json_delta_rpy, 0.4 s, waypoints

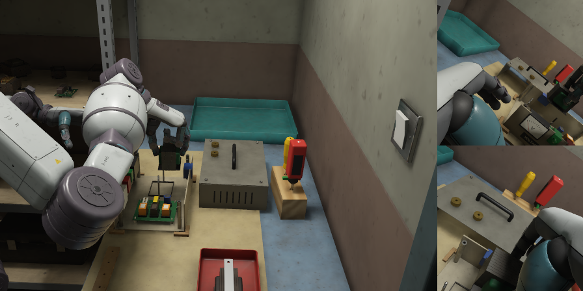R 574 -208 970, 2 3 -100, 85 -52 0, 33, tips 21 22 153, 21 95 154, 9 55 80. L 417 44 936, 7 -92 -39, -100 -7 0, 105, tips 21 5 153, 30 -121 155, 6 -121 154. Base. Camera 76 -1203 1549, 50 74 -45, 84 -54 3

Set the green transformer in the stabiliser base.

{"right": {"position": {"x": -13.1, "y": 36.4, "z": -35.0}, "rotation": {"roll": -0.1, "pitch": 0.3, "yaw": -0.4}, "grip": 0.15, "thumb": {"thumb_x": 3.3, "thumb_y": 35.7, "thumb_z": -9.3}, "index": {"index_x": 5.0, "index_y": -33.6, "index_z": -8.4}, "middle": {"middle_x": 0.0, "middle_y": 0.0, "middle_z": -0.1}}, "left": {"position": {"x": -0.4, "y": 0.0, "z": -0.3}, "rotation": {"roll": 0.0, "pitch": -0.1, "yaw": 0.0}, "thumb": {"thumb_x": 0.0, "thumb_y": -0.5, "thumb_z": 0.5}, "middle": {"middle_x": -0.9, "middle_y": -0.2, "middle_z": -0.1}}, "base": {"forward": -0.4, "left": 0.1, "turn_left": 0.0}}
